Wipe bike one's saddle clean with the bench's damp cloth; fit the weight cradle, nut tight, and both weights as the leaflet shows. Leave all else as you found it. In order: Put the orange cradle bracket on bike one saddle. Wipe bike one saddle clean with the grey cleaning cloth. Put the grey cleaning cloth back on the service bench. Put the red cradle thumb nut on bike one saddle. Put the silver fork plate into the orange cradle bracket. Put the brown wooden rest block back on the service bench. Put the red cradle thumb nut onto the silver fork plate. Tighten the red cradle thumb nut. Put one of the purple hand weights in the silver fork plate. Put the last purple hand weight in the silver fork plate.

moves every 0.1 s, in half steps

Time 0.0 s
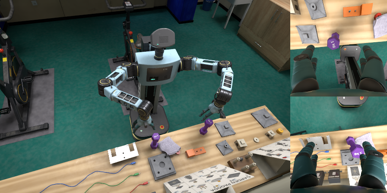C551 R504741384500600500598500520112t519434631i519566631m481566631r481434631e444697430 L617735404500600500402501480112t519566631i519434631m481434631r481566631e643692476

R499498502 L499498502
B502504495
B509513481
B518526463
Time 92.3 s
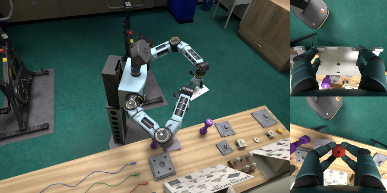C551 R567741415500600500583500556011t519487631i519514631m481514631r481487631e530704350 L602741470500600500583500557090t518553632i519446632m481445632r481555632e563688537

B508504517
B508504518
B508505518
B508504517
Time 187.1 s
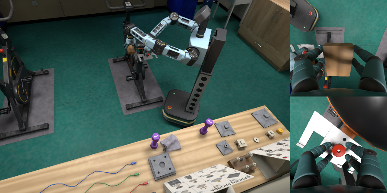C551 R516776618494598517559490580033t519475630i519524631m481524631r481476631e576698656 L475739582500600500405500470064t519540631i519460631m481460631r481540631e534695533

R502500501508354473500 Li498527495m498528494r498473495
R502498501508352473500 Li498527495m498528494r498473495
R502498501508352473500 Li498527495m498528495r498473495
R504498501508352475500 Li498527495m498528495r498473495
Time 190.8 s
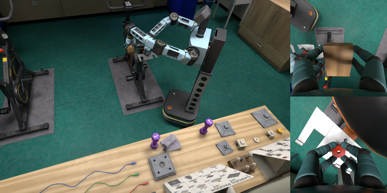C551 R516777619497599511561493579008t519488629i519512631m481512629r481489629e576700658 L475739582500600500405500470064t519540631i519460631m481460631r481540631e534694533

R502498501496650520500i500479488r500518492e502484488 Lt501483499i497527495m497528495r497473495
R502498501498650520500t499510496m500481491r500517493 Li497527495m497528494r497473495
R502498501498650520500 Li497527495m497528495r497473495
R502498501498648520500 Li497528494m497528494r497473494
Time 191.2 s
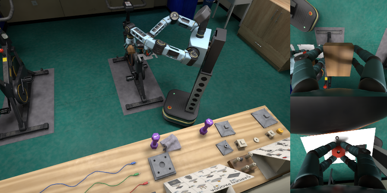C551 R516777619497599510600503508009t519488630i519512631m481512629r481488629e576697657 L475739582500600500405500470064t519540631i519460631m481460631r481540631e534695533

R502498501499648518500 Lt500482498i497529494m497529494r497471494
R502500501497648518500i500480489m500483492 Lt500481498i497530494m497530493r497470494
R502498501497650518500t499510496m500484493r500517493 Li497530494m497530493r497470494
R502498501497650518500t499509496i500481490e499482477 Li497530494m497530493r497471494
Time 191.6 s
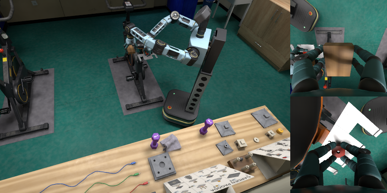C551 R516777618495599511572511432008t519487630i519512630m481511629r481487630e577695655 L475739582500600500405500470064t519540631i519460631m481460631r481540631e534695533

R502498501497650516500i500482490m500485494r500517493 Li497530494m497530494r497471494
R502498501495650515500r500517493 Li497529494m497530494r497471494
R501498502495648515500i500483491m500486494 Li497529494m497529494r497471494
R501498502495648517500r500516493 Li497529494m497529494r497471494
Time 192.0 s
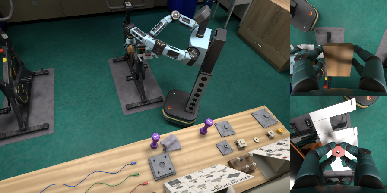C551 R516777618496599511498511401008t519487630i519512630m481511629r481487630e577691652 L475739582500600500405500470064t519540631i519460631m481460631r481540631e534695533

R503498503496624513500 Li497529494m497529494r497471494
R504498501497580510500 Li497529494m497529494r497471494
Rm500485493r500518492 Li497529494m497529494r497471494
Rt499507497i500485493m500487495r500515494 Li497529494m497529494r497471494
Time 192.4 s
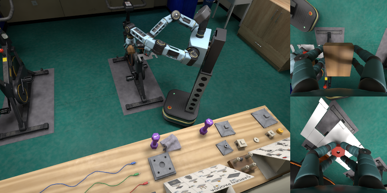C551 R516777618496599511454508411008t519487630i519512630m481512629r481487630e577689650 L475739582500600500405500470064t519540631i519460631m481460631r481540631e534695533

Rt499505498i500488494m500490496r500512495 Li497529494m497529494r497471494
Rt499506498r500513495 Li497529494m497529494r497471494
R504498501502500501500t500505498i500490496m500492497r500510496 Li497529494m497529494r497471494
R504496501508500502500t500502499i500497499m500497499r500503499 Li497529494m497529494r497471494
R504494499513494504500t500499500i500501500m500501500r500499500 Li497529494m497529494r497471494
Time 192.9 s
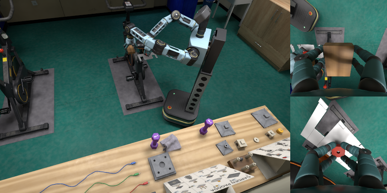C551 R516777618496599512454509412009t519487630i519512630m481512630r481487630e577689649 L475739582500600500405500470064t519540631i519460631m481460631r481540631e534695533

R504494499513456498500t500497500i500503500m500503500r500497500 Li497529494m497529494r497471494
R504494499512410489500t500495500i500504500m500505500r500495500 Li497529494m497529494r497471494
R502496501510376480500t500490501i500510501m500509501r500491500e494528521 Li497529494m498529494r497471494
R502498501509360476500t499491501i500510501m500511501r500491500 Li498529494m498529494r498471494
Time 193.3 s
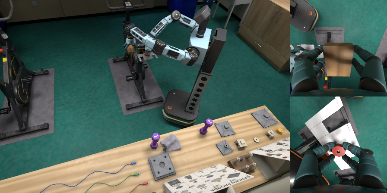C551 R516776618494598517490517402020t519482630i519518630m481517630r481481631e577690649 L475739582500600500405500470064t519540631i519460631m481460631r481540631e534695533

R502500501510354474500t499494501m500510501r500494500 Li498529494m498529494r498471494
R502500501510354474500i500503500m500504500r500498500 Li498529494m498529494r498471494
R504500501510352474500 Li498529494m498529494r498471494
R504498501508352475500m500499500 Li498529494m498529494r498471494
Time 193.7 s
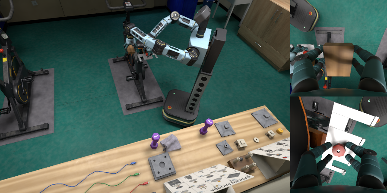C551 R516777618494598518566517427033t518476631i519524631m481525631r481475631e576694652 L475739582500600500405500470064t519540631i519460631m481460631r481540631e534695533

R504498501508352475500m500499500 Li498529494m498529494r498471494
R502498501508354475500 Li498529494m498529494r498471494
R502500501508354473500 Li498529494m498529494r498471494
R502500501510354474500 Li498529494m498529494r498471494
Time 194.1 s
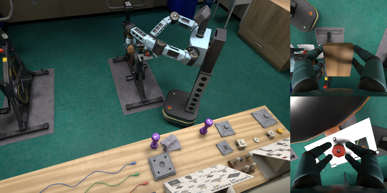C551 R516776618494598517599508490032t518476631i519524631m481525631r481476631e576697655 L475739582500600500405500470064t519540631i519460631m481460631r481540631e534695533

R504500501510352474500e499510504 Li498529494m498529494r498471494
R504498501508352475500 Li498529494m498529494r498471494
R504498501508352475500 Li498529494m498529494r498471494
R502498501508352475500 Li498529494m498529494r498471494
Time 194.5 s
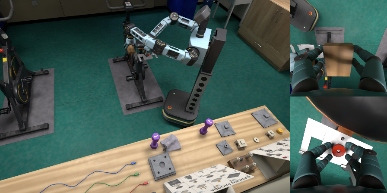C551 R516776618494598517568491573032t518476631i519524631m481524631r481476631e576698656 L475739582500600500405500470064t519540631i519460631m481460631r481540631e534695533

R502500501508354475500 Li498529494m498529494r498471494
R502500501508354473500 Li498529494m498529494r498471494
R504498501510354474500 Li498529494m498529494r498471494
R504498501509352476500 Li498529494m498529494r498471494
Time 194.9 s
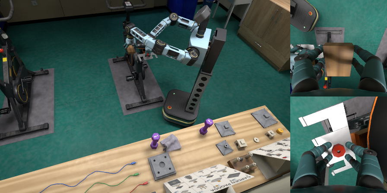C551 R516777618494598517491482598032t518476631i519524631m481524631r481476631e575701657 L475739582500600500405500470064t519540631i519460631m481460631r481540631e534695533

R504498501508352475500 Li498529494m498529494r498471494
R502498501508352473500 Li498529494m498529494r498471494
R502500501508352473500e500506500 Li498529494m498529494r498471494
R502500501508354473500 Li498529494m498529494r498471494
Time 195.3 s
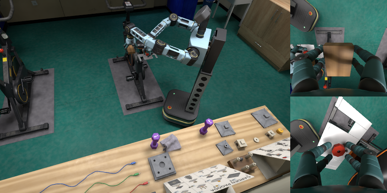C551 R516776618494598517427484566032t518476631i519524631m481524631r481476631e575702658 L475739582500600500405500470064t519540631i519460631m481460631r481540631e534695533

R504500501508354473500 Li498529494m498529494r498471494
R502498501508358475500 Li498529494m498529494r498471494
R504498501506384481500 Li498529494m498529494r498471494
R502498501504418487500 Li498529494m498529494r498471494
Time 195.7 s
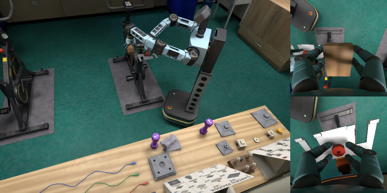C551 R516776618494598517401497485032t518476631i519524631m481524631r481476631e575703658 L475739582500600500405500470064t519540631i519460631m481460631r481540631e534695533

R502498501502454492500 Li498529494m498529494r498471494
Li498529494m498529494r498471494
Li498529494m498529494r498471494
Li498529494m498529494r498471494
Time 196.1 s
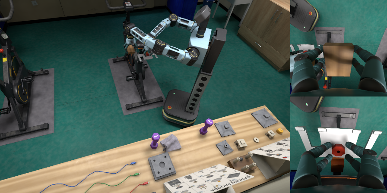C551 R516776618494598517406501465032t518476631i519524631m481524631r481476631e575703658 L475739582500600500405500470064t519540631i519460631m481460631r481540631e534695533

Li498529494m498529494r498471494
Lt499481498i498529494m498529494r498471494
R504500501t500511500i500489500m500489500r500511500 Li498529494m498529494r498471494
R504502501496500499500t500505499i500491498m500492498r500509498 Li498529494m498529494r498471494
R503504503492500498500t500503500i500497500m500497500r500504500 Li498529494m498529494r498471494
R501504502490500497500t500504500i500496500m500496500r500505500 Li498529494m498530494r498471494
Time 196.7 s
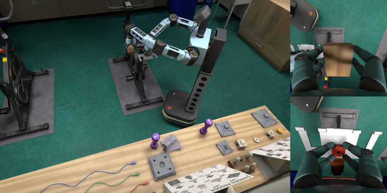C551 R516777618495599516406501465019t518482631i519517630m481517630r481483631e575704659 L475739582500600500405500470064t519540631i519460631m481460631r481540631e534695533

R501504502490508499500t500503501m500498501 Li498529494m498530494r498471494
R501502502493520502500t500504500 Li498529494m498530494r498471494
R502500501496550505500t500504498i500494498m500495498r500506497 Li498529494m498530494r498471494
R502498501495588511500t500512494i500482492m500482492r500518491 Li498529494m498530494r498471494
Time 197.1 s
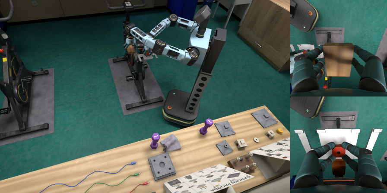C551 R516777619496599512404500471015t518484631i519515631m481516631r481485631e576705660 L475739582500600500405500470064t519540631i519460631m481460631r481540631e534695533

R502498501495620515500t500516492i500478488m500477488r500523488 Li498529494m498530494r498471494
R502498501495640517500i500479489m500479489e500490494 Li498529494m498530494r498471494
R504496501495646517500t500516493i500476487m500476487r500524487 Li498529494m498530494r498471494
R504496501494648519500t500516492i500475485m500475486r500525486 Li498529494m498530494r498471494
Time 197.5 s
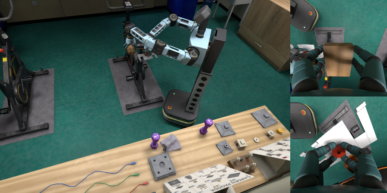C551 R516778619496599512406492534009t519487629i519512630m481513629r481489629e576703660 L475739582500600500405500470064t519540631i519460631m481460631r481540631e534695533

R504496501494648519500t500517492i500474485m500474486r500525486 Li498529494m498530494r498471494
R502496501494650519500t500516493 Li498529494m498530494r498471494
R502496501494650519500 Li498529494m498530494r498471494
R502496501494650519500e500488492 Li498529494m498530494r498471494
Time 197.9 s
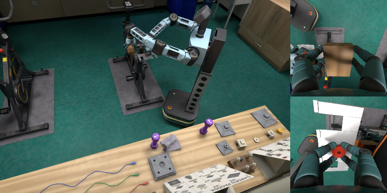C551 R516778618497599512472488595009t519488629i519513630m481512629r481489629e576702659 L475739582500600500405500470064t519540631i519460631m481460631r481540631e534695533

R504496501494648519500t499515493m500475487r500523488 Li498529494m498530494r498471494
R504496501494648521500t499514493i500475486m500476487r500521489 Li498529494m498530494r498471494
R504496501496648522500t499513494i500476487m500477488r500520490 Li498529494m498530494r498471494
R504496501496650522500m500478489r500519491 Li498529494m498530494r498471494
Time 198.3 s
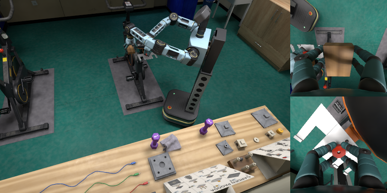C551 R516778618497599511552492585009t519488629i519513630m481512629r481489629e576700658 L475739582500600500405500470064t519540631i519460631m481460631r481540631e534695533

R504496501496650520500e500484487 Li498529494m498530494r498471494
R502496501496650520500t499513494i500478487m500480490r500519491 Li498529494m498530494r498471494
R502496501497648518500t499512494i500479488m500481491r500518492 Li498529494m498530494r498471494
R504496501499648518500m500482491 Li498529494m498530494r498471494
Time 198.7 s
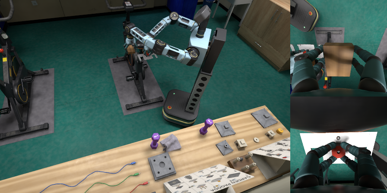C551 R516778618496599510598502518009t519487630i519512630m481512629r481489629e576698657 L475739582500600500405500470064t519540631i519460631m481460631r481540631e534694533

R504496501499648518500m501483492 Li498529494m498530494r498471494
R502496501499650518500 Li498529494m498530494r498471494
R504496501497650518500e499480477 Li498529494m498530494r498471494
R502496501497650518500 Li498529494m498530494r498471494
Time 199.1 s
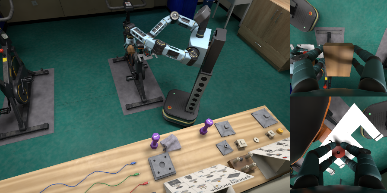C551 R516778618496599511579510440009t519487630i519512630m481512629r481488629e576695655 L475739582500600500405500470064t519540631i519460631m481460631r481540631e534695533

R504496501497650518500 Li498529494m498530494r498471494
R502496501495650515500m501483492r501520490 Li498529494m498530494r498471494
R504496501495648515500 Li498529494m498530494r498471494
R504496501495648517500 Li498529494m498530494r498471494
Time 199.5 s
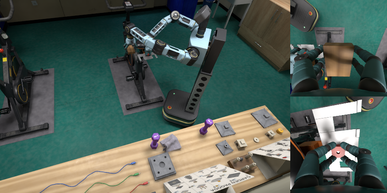C551 R516778618496599511508512401008t519487630i519511629m481512629r481488630e577692652 L475739582500600500405500470064t519540631i519460631m481460631r481540631e534694533

R504496501495624515500t499514494i501480489m501482492r501521490 Li498529494m498530494r498471494
R504496501497580510500i501479488m501481491r501522489 Li498529494m498530494r498471494
Rt499514493i501478487m501480490r501523488 Li498529494m498530494r498471494
Li498529494m498530494r498471494
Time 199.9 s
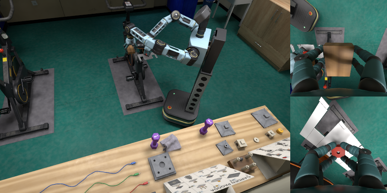C551 R516778618496599511455508411008t519487629i519511629m481512629r481488630e577690650 L475739582500600500405500470064t519540631i519460631m481460631r481540631e534694533

R504496501502504501500t499514494i501479489m501481491r501522489 Li498529494m498530494r498471494
Ri501478488m501480490r501522488 Li498529494m498530494r498471494
Ri501477488m501479490r501523488 Li498529494m498530494r498471494
Rt499511495i501483491m501484493r501518491 Li498529494m498530494r498471494
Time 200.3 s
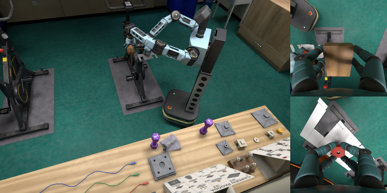C551 R516778618496599512453509412008t519487629i519511629m481512629r481488630e577690650 L475739582500600500405500470064t519540631i519460631m481460631r481540631e534694533

R504492499508500502500t500504499i500494498m500495498r500506498 Li498529494m498530494r498471494
R504490499511492503500t500499500i500501500m500501500r500499500 Li498529494m498530494r498471494
R504492499513454498500t500497500i500503500m500503500r500497500 Li498529494m498530494r498471494
R504492499512410489500t500495500i500504500m500505500r500495500 Li498529494m498530494r498471494
